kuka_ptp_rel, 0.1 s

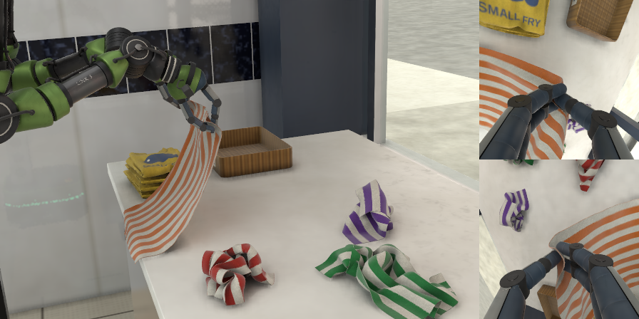R joints -23 -18 126 -35 -50 -141, 484 -134 292, 44 -3 -90, -89 11 -44, 0, tips 0 -5 146, 12 5 148, -12 4 147. L joints -25 -18 126 -39 -52 -137, 481 130 291, 44 4 -90, 89 14 44, 0, tips 0 2 144, 12 1 146, -12 -3 148. Torso joints 841. Base. Camera 146 -1485 644, 27 91 -30, 95 -30 -5

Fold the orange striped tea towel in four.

R: PTP_REL {A1 0.29, A2 0.48, A3 -0.52, A4 0.37, A5 0.06, A6 -0.35}
L: PTP_REL {A1 0.31, A2 0.47, A3 -0.51, A4 0.37, A5 0.09, A6 -0.35}
SET_base({forward -0.5, left 0.0, turn_left 0.00})
